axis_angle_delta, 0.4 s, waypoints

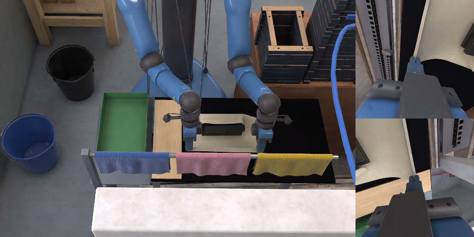R 591 41 100, 30 0 -95, 95 0 30, 2. L 596 320 102, 29 0 -96, -96 1 -29, 2. Base. Camera 1361 -18 1542, -53 1 -85, 0 100 1

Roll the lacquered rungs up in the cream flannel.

right position: -3.4 -0.1 2.9; rotation: -0.05 -1.00 0.00 9.7; gripper: 0.0
left position: -3.5 0.0 3.1; rotation: 0.00 -1.00 0.00 9.5; gripper: 0.0
base: 0.0 0.0 0.0
